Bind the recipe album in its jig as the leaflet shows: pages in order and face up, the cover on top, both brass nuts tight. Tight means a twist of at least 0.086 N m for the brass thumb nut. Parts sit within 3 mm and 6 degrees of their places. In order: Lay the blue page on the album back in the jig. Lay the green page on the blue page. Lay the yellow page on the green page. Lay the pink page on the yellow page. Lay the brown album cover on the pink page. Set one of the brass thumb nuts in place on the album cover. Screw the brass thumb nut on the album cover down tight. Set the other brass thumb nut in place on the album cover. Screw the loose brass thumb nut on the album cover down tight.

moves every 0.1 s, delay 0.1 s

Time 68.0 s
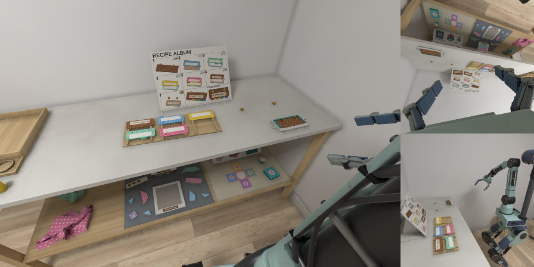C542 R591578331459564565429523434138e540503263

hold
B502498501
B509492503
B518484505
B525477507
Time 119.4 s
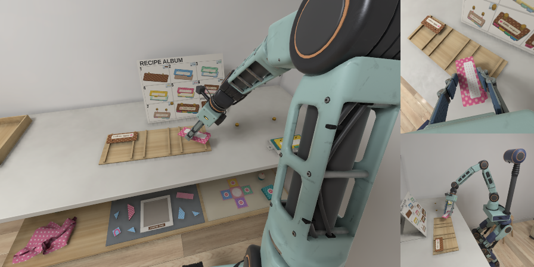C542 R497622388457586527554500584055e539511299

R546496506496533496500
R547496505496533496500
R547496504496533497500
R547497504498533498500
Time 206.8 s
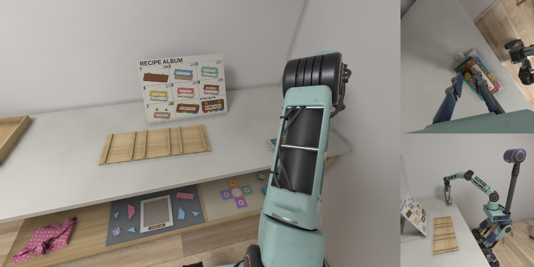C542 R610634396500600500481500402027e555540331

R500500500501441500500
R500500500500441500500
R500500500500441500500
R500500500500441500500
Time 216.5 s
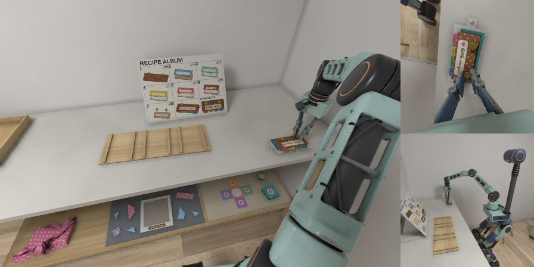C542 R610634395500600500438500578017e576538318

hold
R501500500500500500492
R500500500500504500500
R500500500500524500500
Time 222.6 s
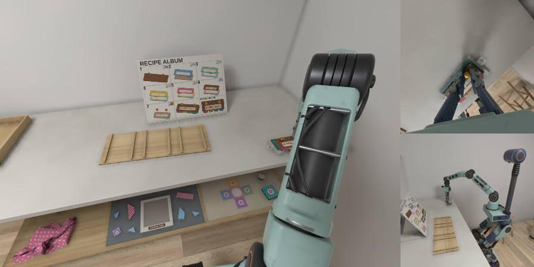C542 R610634396500600500592500462017e561538327

R501500500500512500500
R501501500500535500500
R501501501500551500500
R501501501500555500500
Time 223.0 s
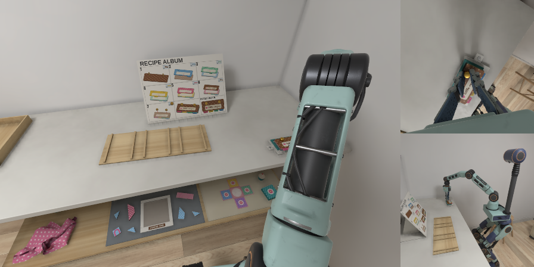C542 R610634396500600500574500433016e560539328

R502501501500555500500
R502501501500556500500
R502501500500556500500e487506509
R502501500500556499500
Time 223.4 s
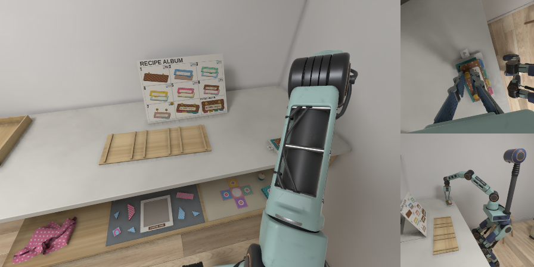C542 R610634396499600500501500400016e557540330

R502502500499556499500
R502502500499557500500
R502502500499556500500
R502502500499556499500
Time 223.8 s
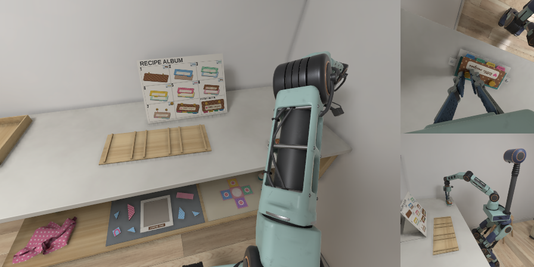C542 R610634396499600500426499432017e552543334

R502502500499550499500
R502502500500540499500
R502502501500526499500
hold
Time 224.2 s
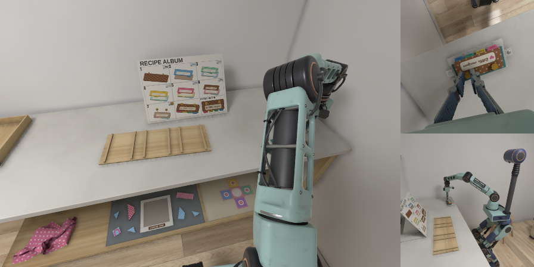C542 R610634396499600500401499487017e548545336

R503502500500503500500
hold
hold
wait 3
R503502500500524499500
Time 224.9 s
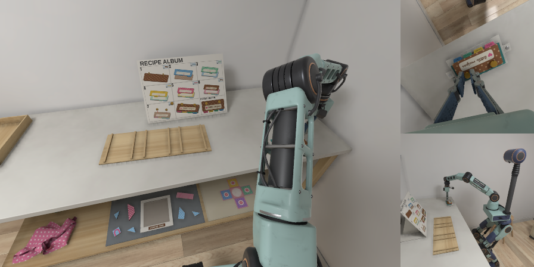C542 R610634396499600500400499496016e548545336

R503502500499543499500
R503502500499533499500
hold
hold
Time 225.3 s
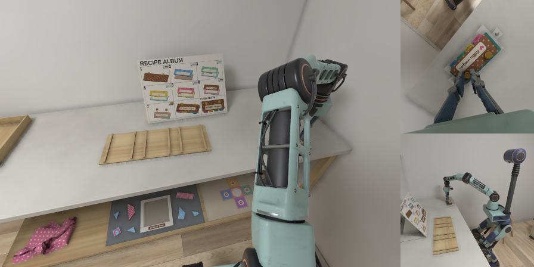C542 R610634396500600500406500535017e547547338

hold
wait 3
R504501499500498500500
R505501499500496500517
R505501499500497499500
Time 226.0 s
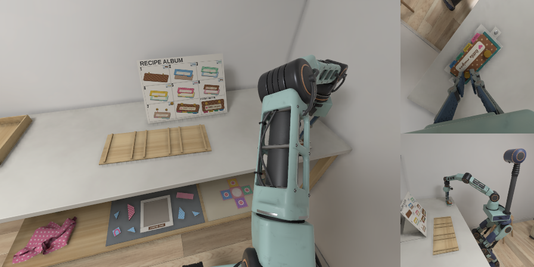C542 R610634396499600500406499535017e547547338

R504501499500499499500
hold
R499500500
R499495500
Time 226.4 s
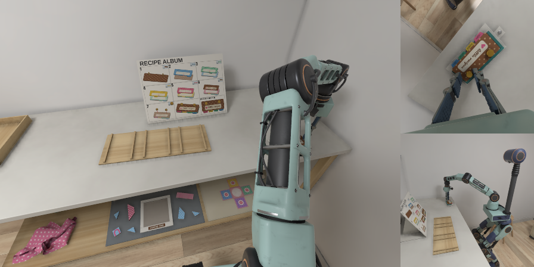C542 R611634396500600500406500533034e547547337

R499489500501500500508
R499479499502500499500
R498470497504500497522
R495463491511500493500
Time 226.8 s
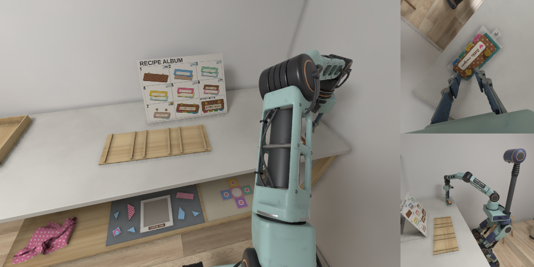C542 R610628395501600502406500533043e546544336

R491462485518500489512
R487466480519500488500
R487473478517500490500
R489481480513500492500
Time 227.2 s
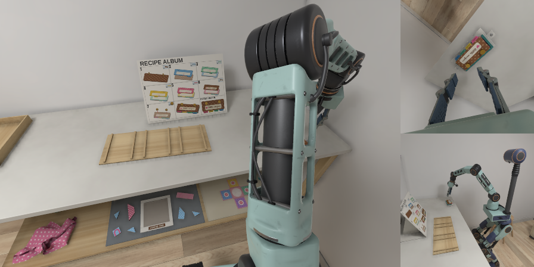C542 R606612389516595527406506534059e532523318

R491485482509500494500
R493490488505500497500e492487475
R496494493
R498498497
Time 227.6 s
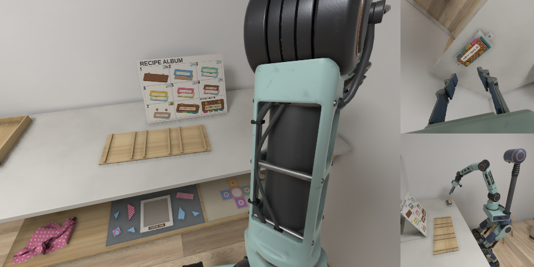C542 R603606382523589540407508535059e526511300

hold
R500500500
hold
R500500500
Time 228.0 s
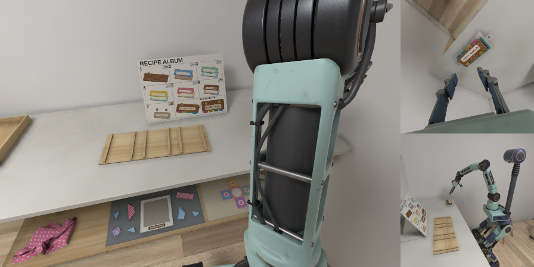C542 R602605382523589539407508535059e526511299

hold
hold
hold
hold
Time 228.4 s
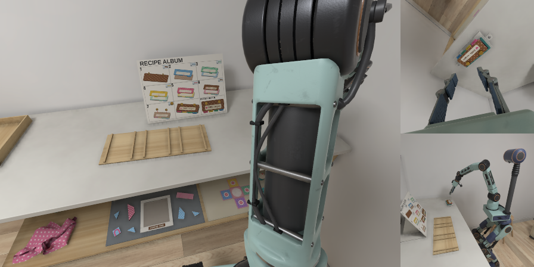C542 R602605382523589539407508535059e526511299

hold
hold
hold
hold
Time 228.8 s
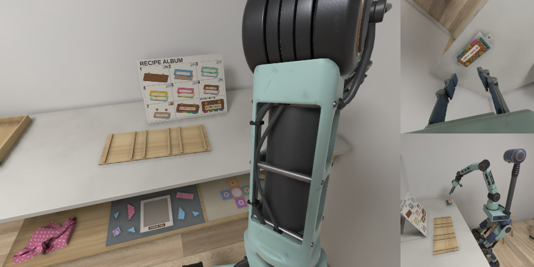C542 R602605382523589539407508535059e526511299

done
